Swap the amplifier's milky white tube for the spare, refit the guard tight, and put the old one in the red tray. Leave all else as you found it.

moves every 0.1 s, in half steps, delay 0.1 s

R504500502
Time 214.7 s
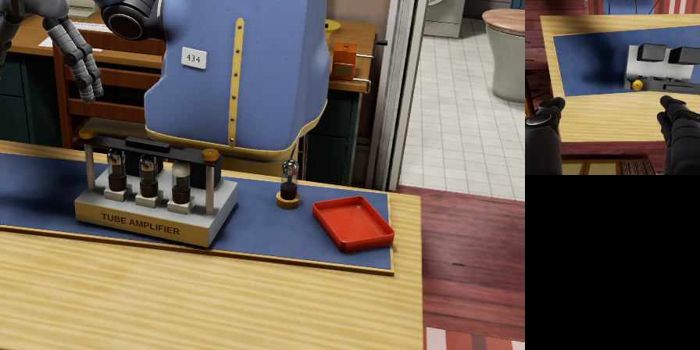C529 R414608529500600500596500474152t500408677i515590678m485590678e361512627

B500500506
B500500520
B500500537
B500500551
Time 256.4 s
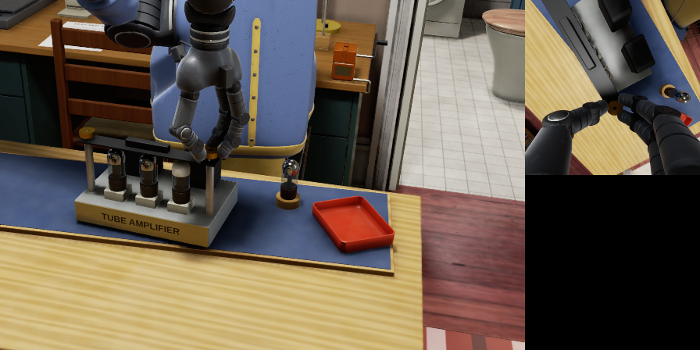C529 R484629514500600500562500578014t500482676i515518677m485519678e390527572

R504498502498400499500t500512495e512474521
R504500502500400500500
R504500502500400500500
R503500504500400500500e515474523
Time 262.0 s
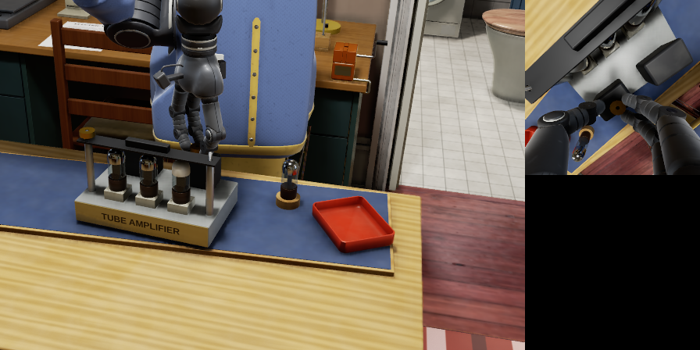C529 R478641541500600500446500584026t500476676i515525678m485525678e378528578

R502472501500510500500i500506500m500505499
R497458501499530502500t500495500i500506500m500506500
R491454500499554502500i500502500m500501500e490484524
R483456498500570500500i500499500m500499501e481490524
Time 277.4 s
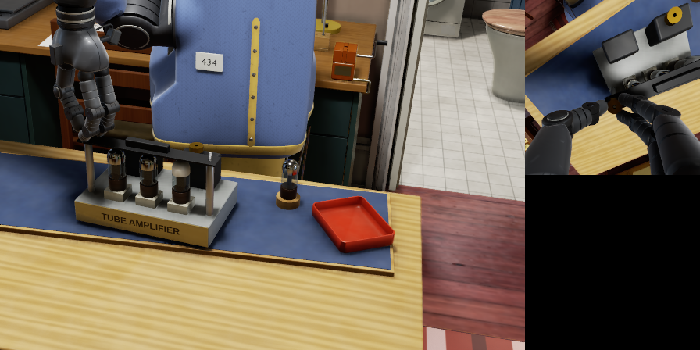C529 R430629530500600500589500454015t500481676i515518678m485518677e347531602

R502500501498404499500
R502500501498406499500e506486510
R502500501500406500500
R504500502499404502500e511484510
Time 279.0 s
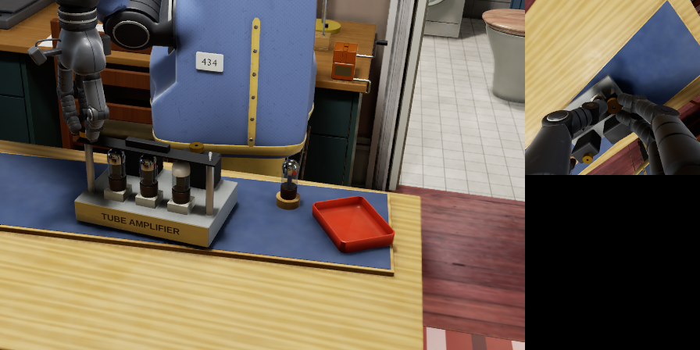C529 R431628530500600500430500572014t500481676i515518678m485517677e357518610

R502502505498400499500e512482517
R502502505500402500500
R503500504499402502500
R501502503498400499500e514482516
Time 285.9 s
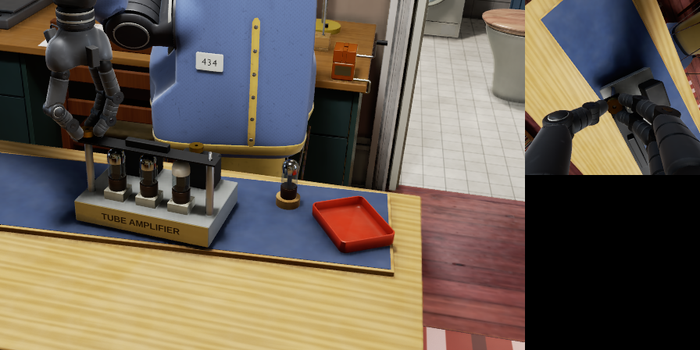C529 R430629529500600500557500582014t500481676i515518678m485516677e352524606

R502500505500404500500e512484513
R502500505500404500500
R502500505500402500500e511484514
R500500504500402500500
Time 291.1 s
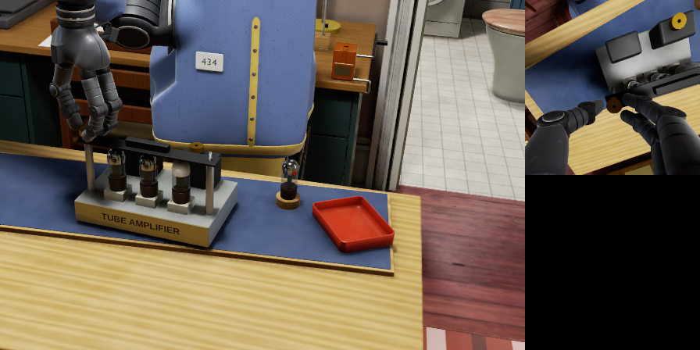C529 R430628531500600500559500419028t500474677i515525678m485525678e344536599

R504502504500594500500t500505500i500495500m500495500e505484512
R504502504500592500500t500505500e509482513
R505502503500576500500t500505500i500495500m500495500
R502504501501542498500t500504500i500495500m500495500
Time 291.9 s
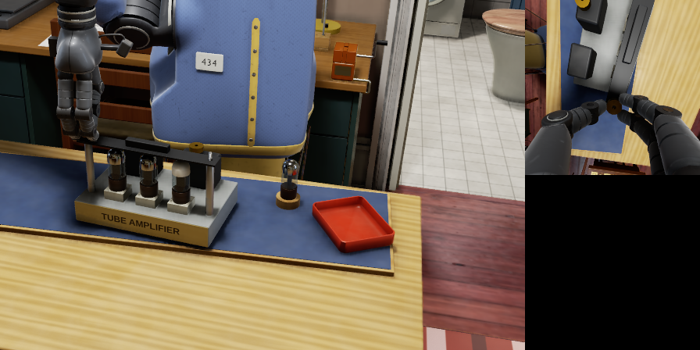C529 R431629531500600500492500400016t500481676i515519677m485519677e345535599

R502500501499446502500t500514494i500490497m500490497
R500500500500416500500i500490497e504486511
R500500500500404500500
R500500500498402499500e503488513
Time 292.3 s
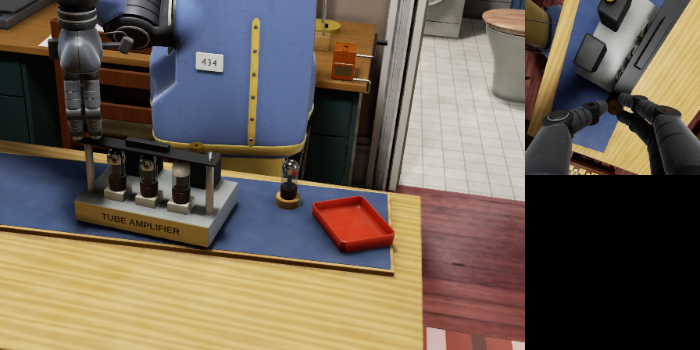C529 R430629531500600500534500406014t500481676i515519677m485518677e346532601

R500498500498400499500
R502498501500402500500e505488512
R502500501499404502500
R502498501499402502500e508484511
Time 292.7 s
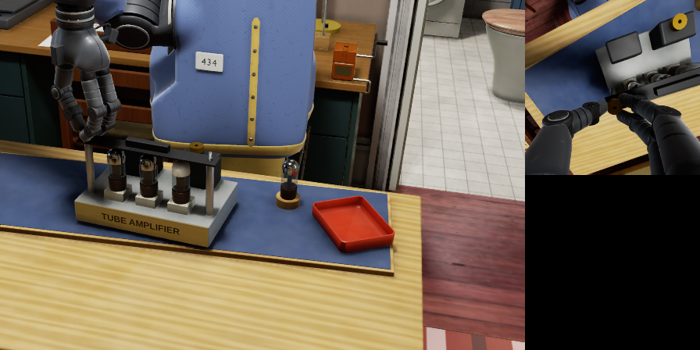C529 R430629530500600500588500453014t500481676i515519678m485518677e347530602

R502498501500402500500
R504498500500404500500e508484511
R504498502498404499500
R504498502498402499500e509484513
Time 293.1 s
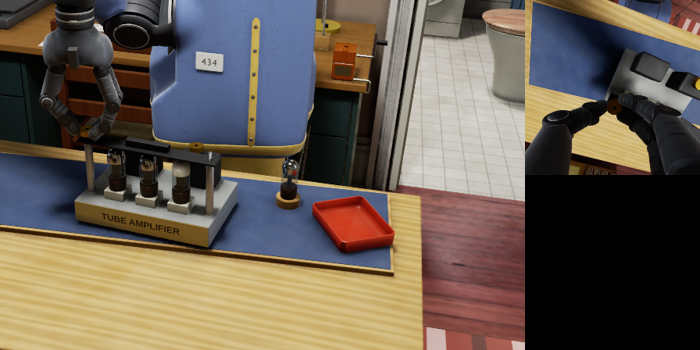C529 R430629530500600500597500523014t500481676i515518678m485518677e349527604

R504498502500402500500
R505498503499404502500e513482511
R505498503497404501500
R505498503498402499500e512484513
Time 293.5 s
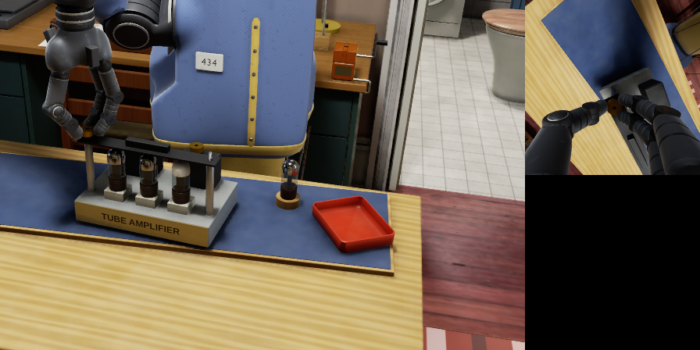C529 R430628529500600500557500582014t500481676i515518678m485518677e351524606

R504498502500402500500
R504498504500404500500e513482513
R504498504500402500500
R504498504498402499500e513482515
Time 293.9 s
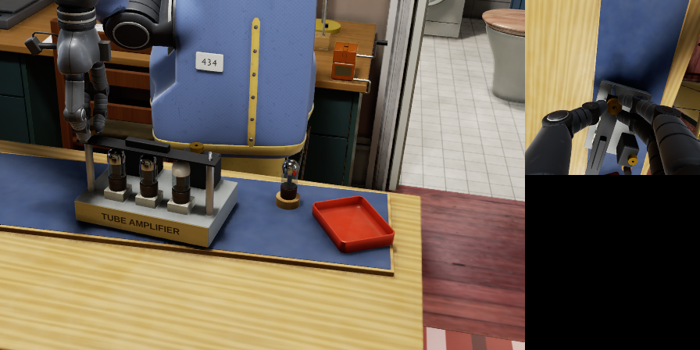C529 R431628529500600501479500598014t500481676i515518677m485517677e355520608

R504498504498402499500
R502496505497404501500
R503498504500404500500e513482515
R502498505500404500500
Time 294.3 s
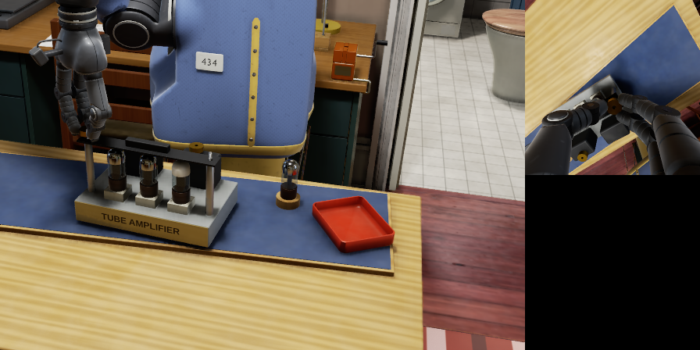C529 R431628530500600500425500566014t500481676i515518677m485517677e357517611

R502496505498404499500
R502496505498404499500e513482518
R502496505500402500500
R502496505500402500500
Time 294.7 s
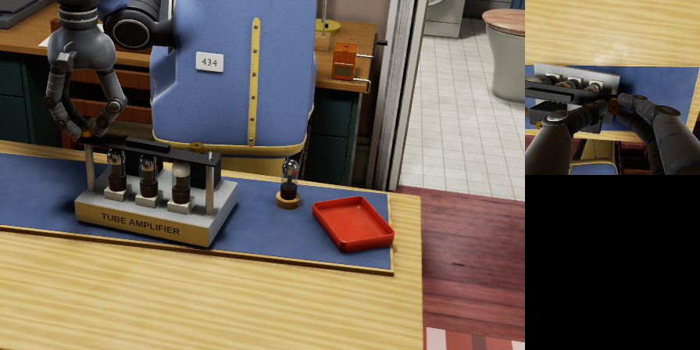C529 R431628530500600500400500500014t500481676i515518678m485517677e361513613

R500496504498404499500e515482519
R500496504498404499500
R500496504498404499500
R501496503500412500500e519482516
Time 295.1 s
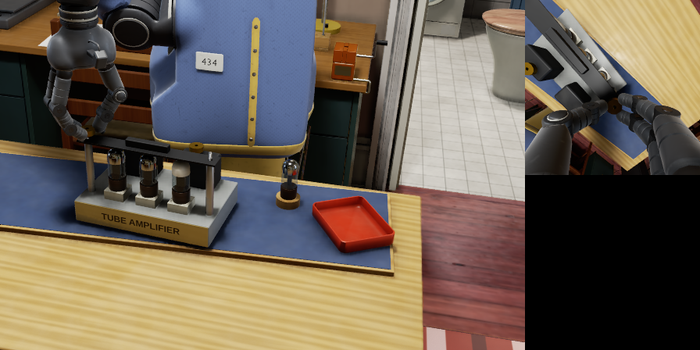C529 R431628531500600500425500434014t500481676i515518678m485517677e364510616

R501496503500448500500
R504496502500482500500
hold
hold
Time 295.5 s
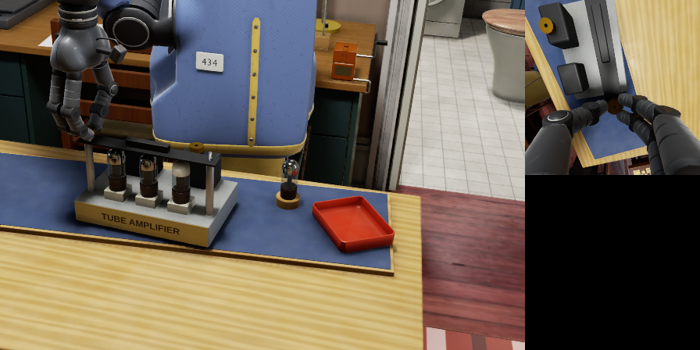C529 R431628531500600500450500413014t500481676i515518678m485518678e366508618

R504500502
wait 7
R501498503500502500500t500512495i500492497m500492497e490506497
R501498503500506500500t500506498i500496499m500496499e481514493
R502498501500516500500t500499500i500501500m500501500e471524486
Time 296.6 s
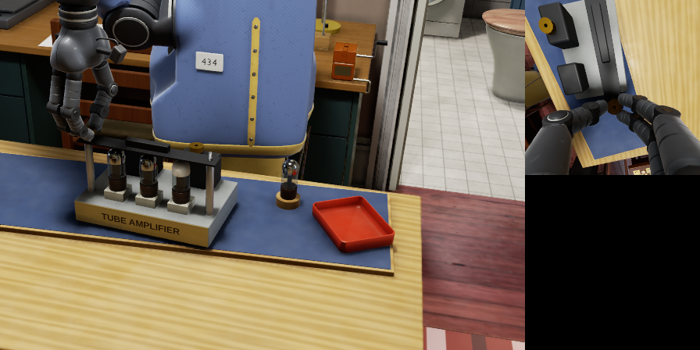C529 R431628531500600500449500414015t500481676i515518678m485518678e364510616

R502496501500530500500t500498500i500502500m500502500e461536476
R502498501500558500500t500497500i500503500m500503500e449552463
R502500501500584500500t500497500i500504500m500504500
R502502501502596501500t500496500i500505500m500504500
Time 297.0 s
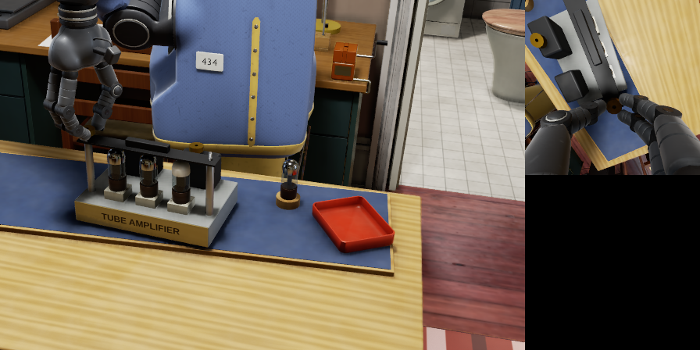C529 R431628531501600500424500435021t500478677i515521678m485521678e355519610

R504500500501596503500t500496500
R504500500501596503500i500502500m500502500
R504502502500596500500t500499500e488514492
R500502500500596500500m500501500
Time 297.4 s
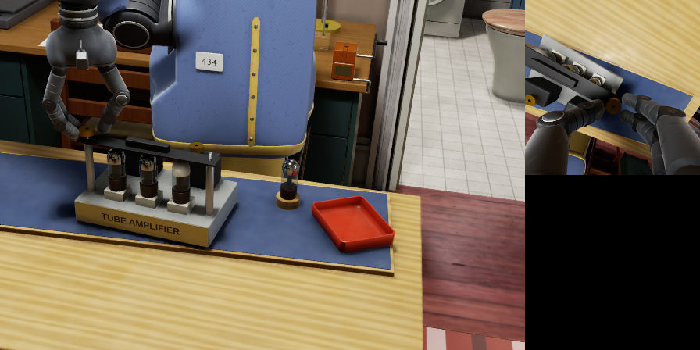C529 R431628530500600500400500502029t500473677i515525678m485524678e353522607

R502500501500596500500e490514493
R502500501500598500500
R502502501500598500500e491512491
R500502500500596500500
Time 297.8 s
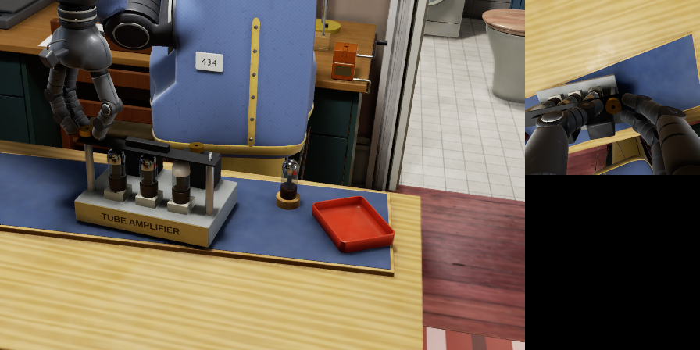C529 R431628530500600500426500567029t500473677i515525678m485525678e350526605

R500500500502596501500
R499500502502596501500e492514494
R501502503500596500500
R501500503500598500500e491510496
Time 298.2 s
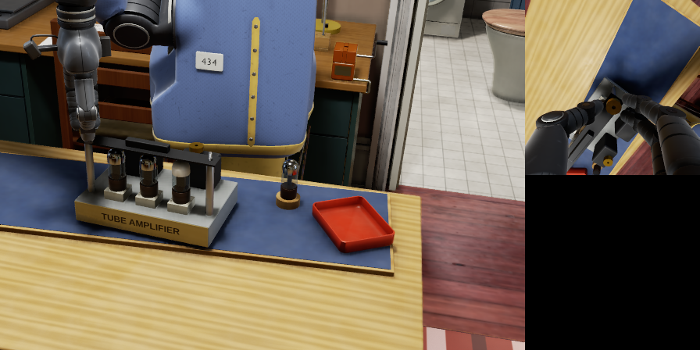C529 R430628530500600500498500600029t500473677i515525678m485525678e348529603

R501500503500598500500
R501500503502596501500
R500502504502596501500e494512495
R501500503500596500500
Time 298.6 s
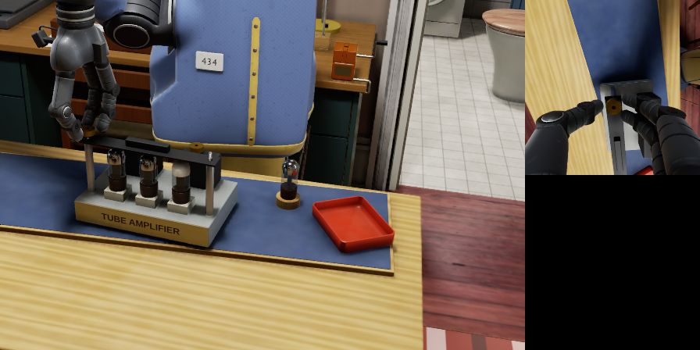C529 R430628530500600500565500576029t500473677i515525678m485525678e347531601

R500500504500596500500e492510498
R500500504502598501500
R503500504502596501500e494510495
R503502504500596500500
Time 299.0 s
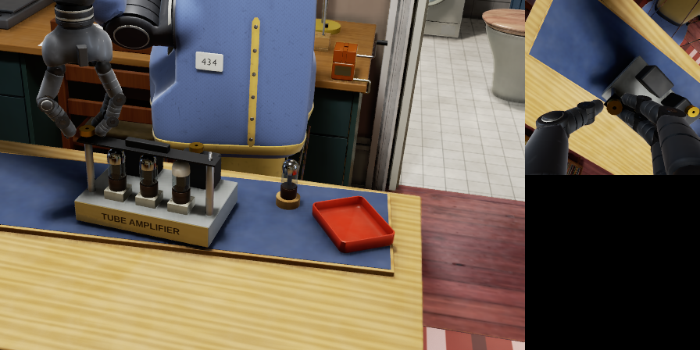C529 R430628530500600500598500522029t500473677i515525678m485525678e345534600

R503500504500596500500e493510496
R503500504500594500500
R503500504500590500500e501496503
R503504504502592501500t500505500i500495500m500495500e508480515
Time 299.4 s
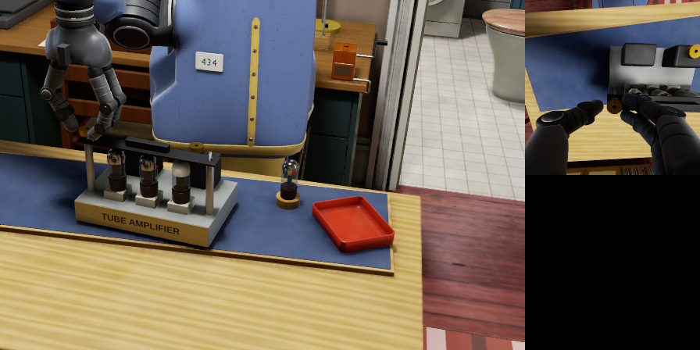C529 R430628530500600500589500454029t500473677i515525678m485525678e344535599

R504502504502594501500
R504502504500584500500t500505500i500495500m500495500e497502501
R501504503500548500500t500505500i500495500m500495500
Rt500501500i500499500m500499500
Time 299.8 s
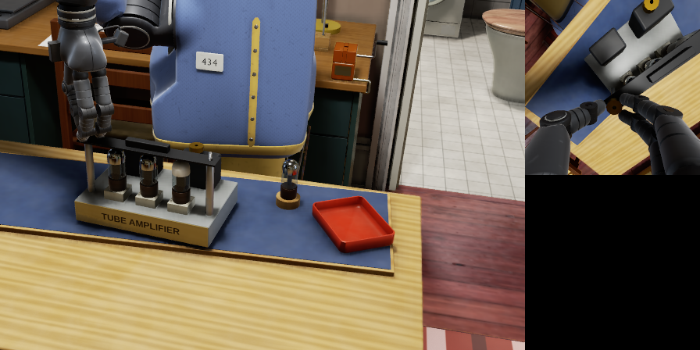C529 R430628531500600500543500410019t500479677i515520678m485520678e345534600

Rt500506498i500495498m500495498
Rt500511495i500491496m500491496
R502500501500488500500t500513494i500489496m500489496
R502500501500452500500
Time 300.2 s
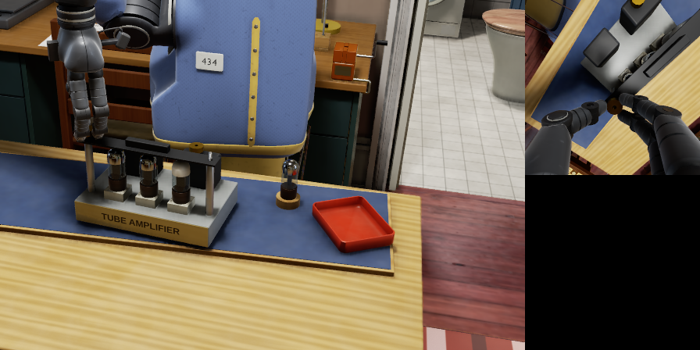C529 R430629531500600500543500410016t500480676i515519678m485519678e345534600

R502500501498420499500t500512496e504490511
R502498501497408501500t500510497i500491498m500492498
R502498501499404502500t500512496i500490497m500491497
R502498501500404500500t500513495i500489496m500490496e506488510
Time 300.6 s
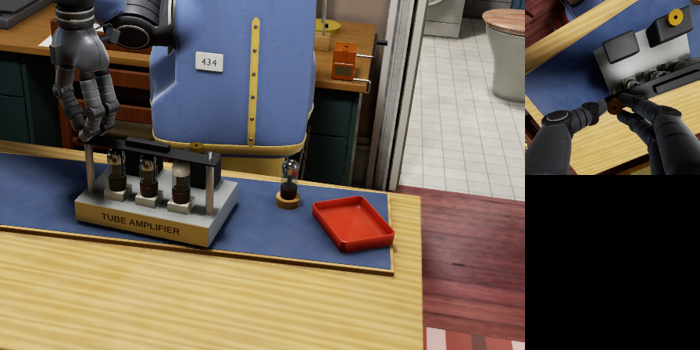C529 R430628531500600500585500448016t500481676i515519678m485519678e346532601

R502500501500404500500
R502498501498404499500e505486512
R502498501500404500500
R504498502500406500500e508486511
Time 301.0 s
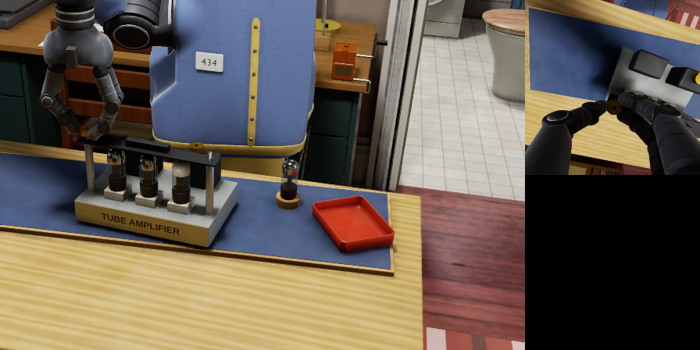C529 R430628530500600500597500526015t500481676i515519678m485519678e348529603

R504498502500406500500
R504498502498404499500e507486513
R504498502498404499500
R504500502497406501500
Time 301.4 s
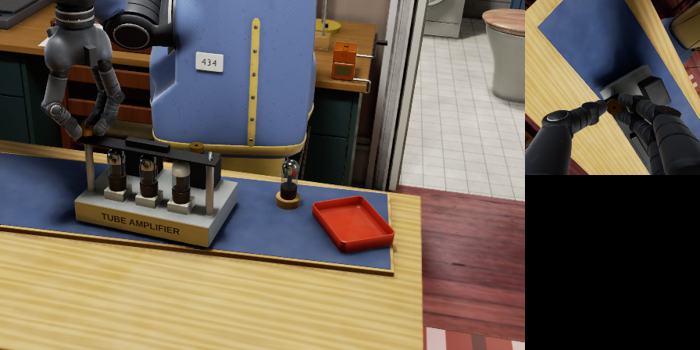C529 R430628530500600500563500577015t500481676i515518678m485518677e350526605

R504500502499404502500e511484510
R503500504500402500500
R504498504500402500500e511482514
R503500504500402500500
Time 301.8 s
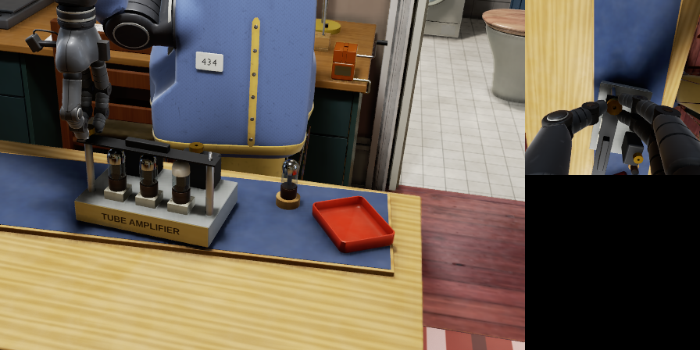C529 R430628529500600500487500599015t500481676i515518677m485518677e352523606

R503500504500402500500e513482513
R504500504498400499500
R504500506498400499500e510482516
R502500505500400500500
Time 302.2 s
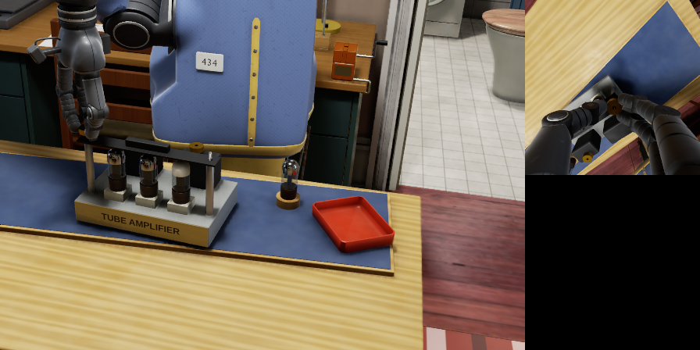C529 R431628530500600500430500571015t500480676i515518677m485518677e355520609

R503500504499400502500
R503500504498400499500e513484515
R502498505500402500500
R502498505500402500500
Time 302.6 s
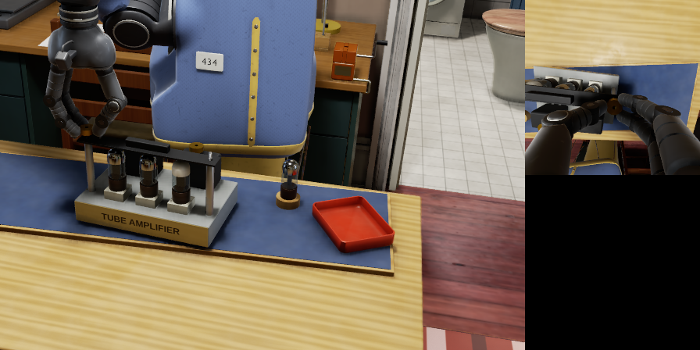C529 R431628530500600500400500495015t500480676i515518677m485518677e358516611

R502500505500400500500e513484518
R500500504498400499500
R501498503498402499500e515480519
R501498503500408500500
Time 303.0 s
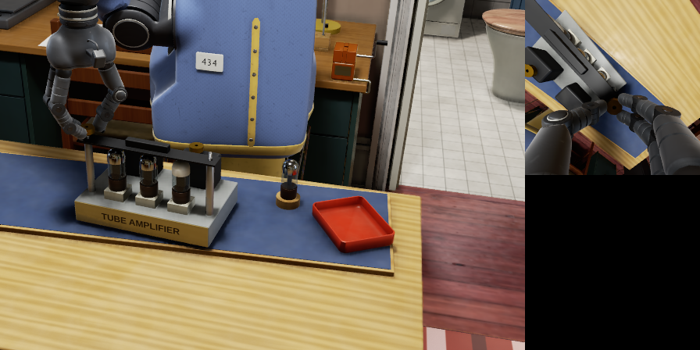C529 R431628531500600500423500436015t500480676i515518677m485518677e361512615

R501500503500442500500
R501502503500478500500
hold
hold
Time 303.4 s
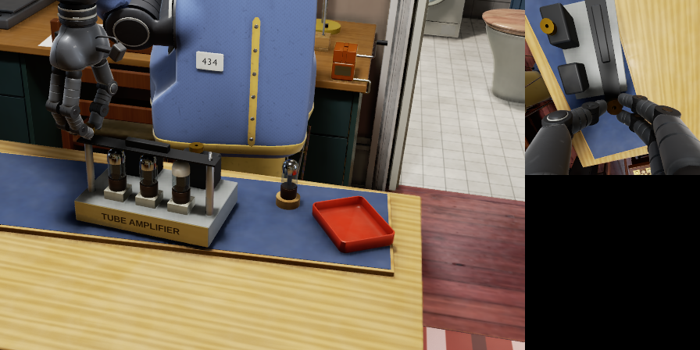C529 R430628531500600500451500413015t500481676i515518677m485518677e362511616

R504482502499504502500e490506502
R506464505499512502500e479516496
R523462521500534500500e462534481
R539472538500556500500e456546467
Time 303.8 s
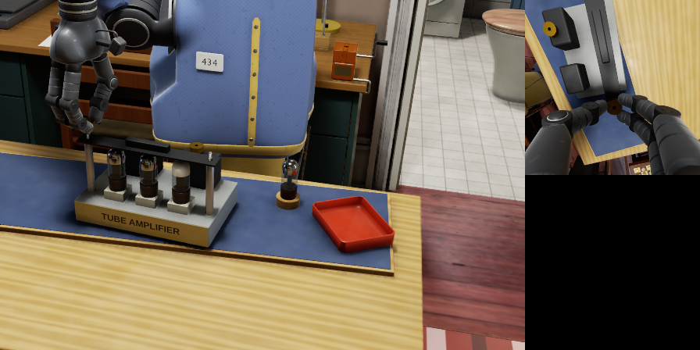C529 R431623532500600500445500417015t500481676i515518677m485518677e358515614

R550490547502566501500e472536471
R555508552502570501500m500492498e493518479
R555526552502570501500e499512479
R551538546500570500500e498514477
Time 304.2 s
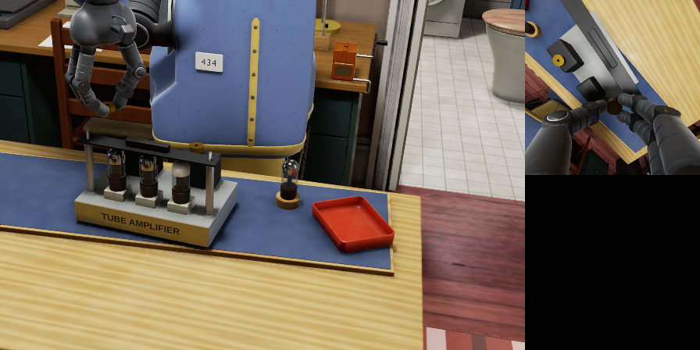C529 R442622541500600499412499453015t500481676i515518677m485518677e355520608

R541552538501568498500e495520470
R532560529501568498500e494524468
R520560519501560498500e491526469
R512554513501548498500e491526473
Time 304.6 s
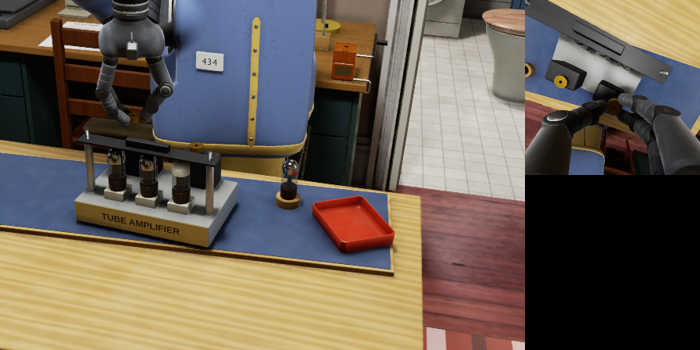C529 R449633548499600499400499502015t500481676i515518677m485518678e355524601

R505540507501528498500
R503530504t500510496i500492498m500493498
R502514501t500503499i500497499m500498499
Rt500499500i500501500m500501500
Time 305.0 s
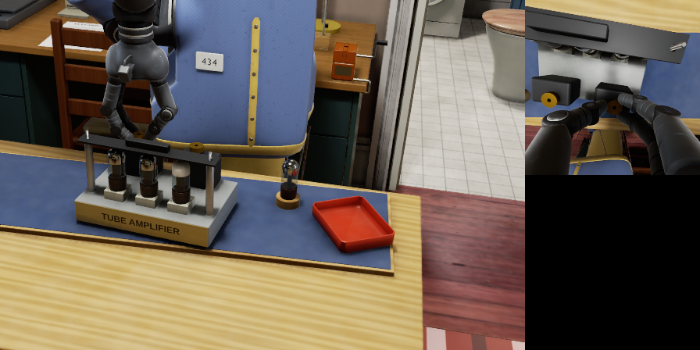C529 R450641549500600500402500519016t500481676i515519678m485519678e354528597

Rt500498500i500502500m500502500
Rt500497500i500503500m500503500
Rt500497500i500503500m500504500
hold
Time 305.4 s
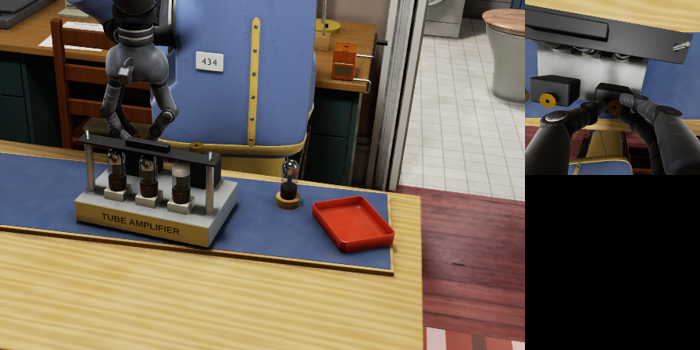C529 R450641549500600500402500519021t500478676i515521678m485521678e354528597

Rt500498500
Ri500501500
Rt500499500i500501500
Rt500499500i500501500
Ri500501500
hold
R501498503
R502480501500508500500
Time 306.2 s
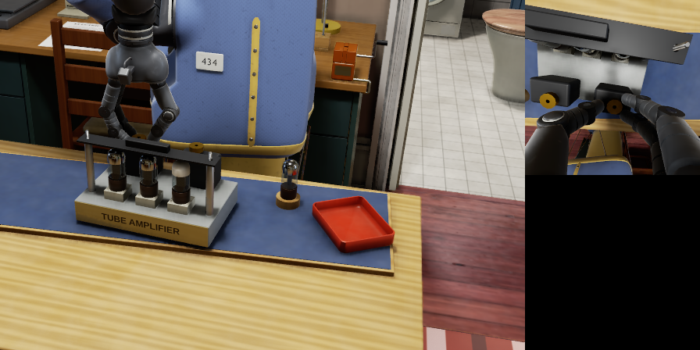C529 R450641549500600500402500519027t500475676i515524678m485524678e354528597

R503460499500520500500
R505448494499542502500e505480522
R507444486499564502500e511480519
R511448474502574501500e514484507
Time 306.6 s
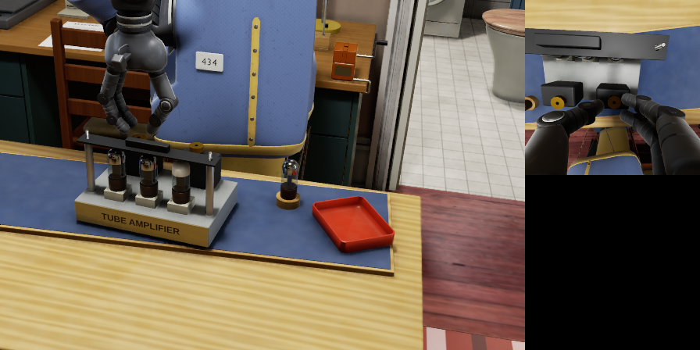C529 R450632548500600499409500540027t500475676i515524678m485524678e355524601

R512456463502578501500e520488496
R515464456500578500500e524490487
R515470452499576502500e527492482
R517476448499576502500e530496475
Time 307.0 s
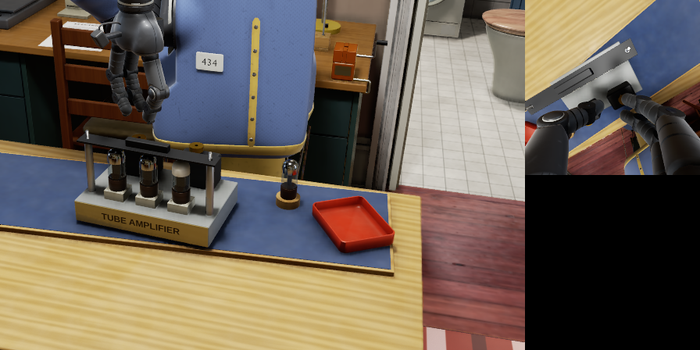C529 R453622539500600500446500584027t500474676i515524678m485524678e361522598

R518486446500576500500e530500470
R517496444500578500500e538486481
R516506445499574502500e541484485
R514518462499560502500e523502480
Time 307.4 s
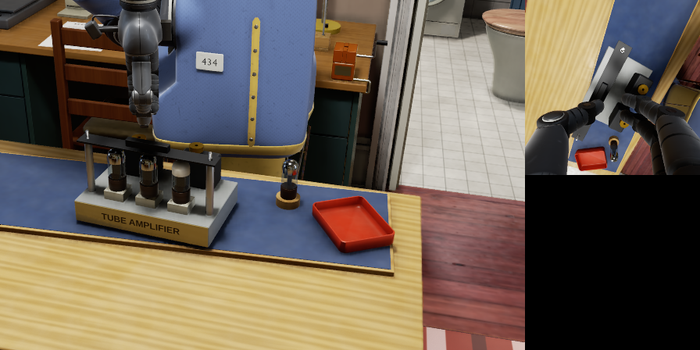C529 R456620526500600501507499600027t500474676i515524678m485524678e369520593

R508526479498544499500e504516478
R504520493498524499500
hold
R503500504
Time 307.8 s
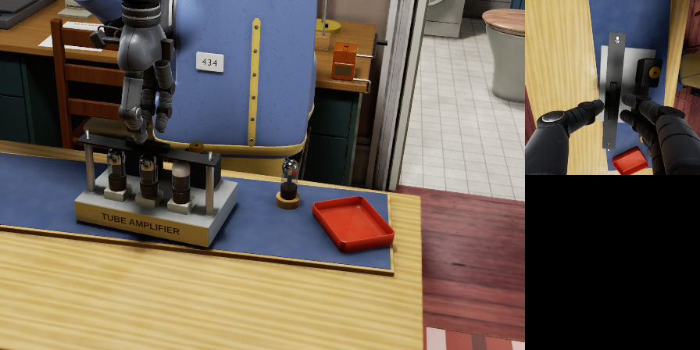C529 R457624522500600500528500596027t500474676i515524678m485524678e370523589

hold
R502502501
R502510501
R502518501500498500500t500504500i500496500m500497500
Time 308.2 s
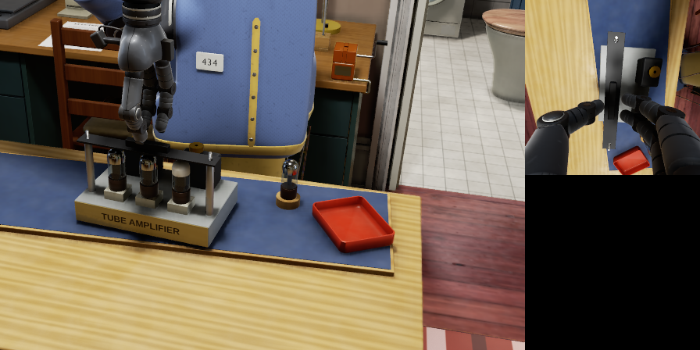C529 R457624522500600500528500596027t500474676i515524678m485524678e370523589

R501522503t500503499i500498499m500498499
R501522503t500503500i500497500m500497500
R503516504t500504500i500495500m500495500
R504510502i500496501
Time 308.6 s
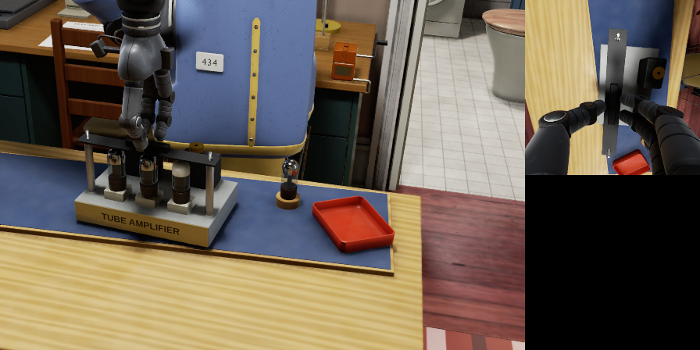C529 R457628522500600500527500596021t500478676i515521678m485522678e369525587

R504506502t500501500i500499500m500499500
Rt500505499i500496499m500496499
Rt500501499i500498499m500498499
Rt500505499i500495499m500496499
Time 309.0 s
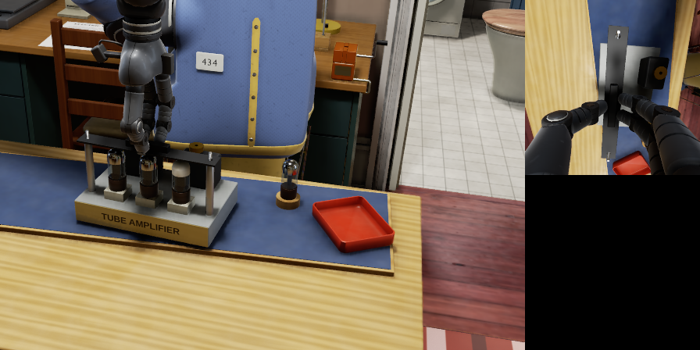C529 R457629522500600500527500596014t500482676i515518678m485518678e369525587

Rt500507497i500493498m500494498
Rt500510496i500491497m500493497
hold
Rm500493498
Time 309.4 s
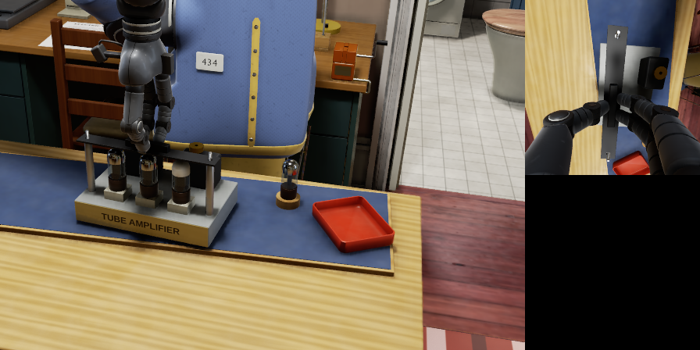C529 R457629522500600500527500596009t500484675i515516677m485515677e369525587

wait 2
R501496503
R502492501
R504490502
R504488502
